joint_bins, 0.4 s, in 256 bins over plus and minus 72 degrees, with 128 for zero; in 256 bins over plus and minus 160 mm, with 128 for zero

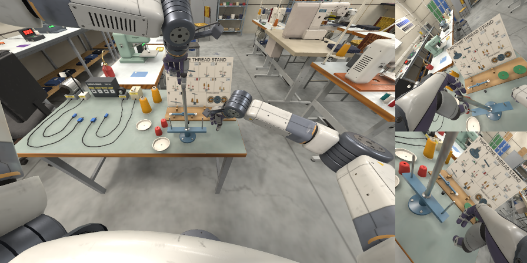R joints 73 26 -77 99 -131 71 -133, 586 -8 101, 0 0 -100, 90 43 0, 28, tips 15 25 124, 24 69 126, 6 68 125, -10 40 66, -21 39 60. L joints 136 28 -122 101 90 -75 91, 577 137 313, 0 0 -100, -92 -40 0, 21, tips 15 -29 124, 24 -65 125, 6 -64 125, -10 -40 66, -21 -39 59. Torso joints 607. Camera 127 12 557, 66 10 -74, 15 -99 0

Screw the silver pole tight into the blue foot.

128 128 128 128 128 128 128 74 128 128 128 128 128 128 128 128 128 128 128 128 128 128 128 121 102 122 95 155 88 186 40 128 125 128 128 131 128 128 132 128 128 128 128 128 128 128 128
